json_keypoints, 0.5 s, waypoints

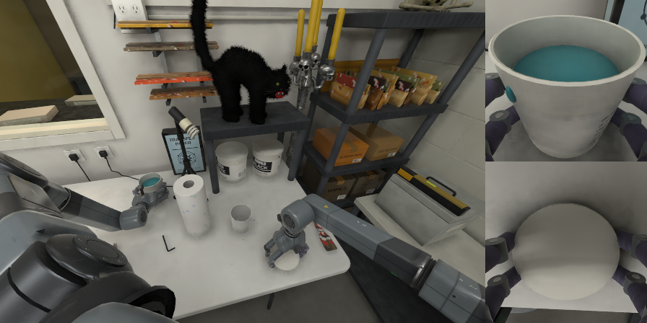R 510 89 758, 1 1 -100, 77 -64 0, 106, tips 23 -63 176, 22 62 176, -22 62 176, -22 -63 176. L 445 818 784, 70 63 -34, 67 -74 0, 97, tips 22 57 175, 22 -59 176, -22 -57 176, -22 57 176. Head 32 38. Camera 124 47 1509, 67 42 -62, 53 -85 0
{"right": {"points": [508.3, 87.2, 878.1, 461.4, 129.2, 758.1, 558.0, 47.9, 758.3], "thumb": [23.2, -63.3, 175.8], "index": [22.1, 62.2, 176.1], "middle": [-22.1, 62.0, 176.1], "ring": [-22.1, -62.5, 176.0]}, "left": {"points": [361.5, 742.5, 825.0, 484.6, 774.5, 784.2, 406.1, 861.5, 783.9], "thumb": [22.0, 57.2, 175.3], "index": [22.1, -59.2, 175.9], "middle": [-22.1, -57.3, 175.7], "ring": [-22.1, 57.1, 175.7]}, "head": [0.560, 0.661]}

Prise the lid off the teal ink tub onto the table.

{"right": {"points": [507.7, 86.8, 878.3, 453.4, 135.3, 758.1, 565.4, 41.1, 758.5], "thumb": [23.3, -76.1, 175.8], "index": [22.1, 75.1, 176.2], "middle": [-22.1, 74.9, 176.2], "ring": [-22.1, -75.4, 176.1]}, "left": {"points": [360.1, 741.0, 825.2, 490.1, 765.6, 785.2, 398.2, 867.6, 784.7], "thumb": [22.0, 70.2, 175.3], "index": [22.1, -72.0, 176.2], "middle": [-22.1, -70.0, 176.0], "ring": [-22.1, 69.0, 175.9]}, "head": [0.561, 0.663]}
